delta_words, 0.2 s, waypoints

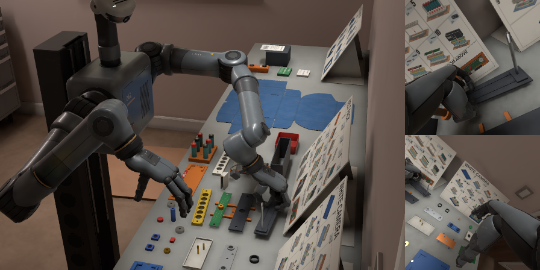R -108 680 969, 0 100 0, 96 0 -28, 96, tips 17 -13 122, 29 106 123, 6 107 125, -18 107 121. L 181 927 1268, 1 100 0, -98 1 20, 6, tips 17 -29 107, 25 -60 109, 6 -44 69, -13 -40 61. Base. Camera 1789, -1 47 88, 100 3 0

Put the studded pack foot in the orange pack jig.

R right 0 L up 30 close 6t501494498i500507497m500500497r500500497 B500500500
